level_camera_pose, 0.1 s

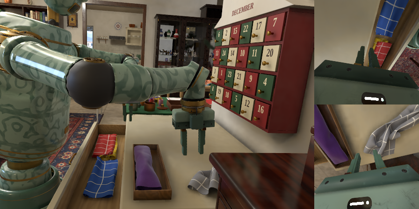R 119 262 610, 8 100 0, 99 -8 12, 38. L -116 288 983, 3 100 0, -99 3 -10, 14. Base. Camera 1118, 1 21 98, 100 -6 0
R530566403508600500599492512038 L471572496503600500401503490014 B500500500

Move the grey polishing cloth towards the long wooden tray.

R530566403508600500599492511038
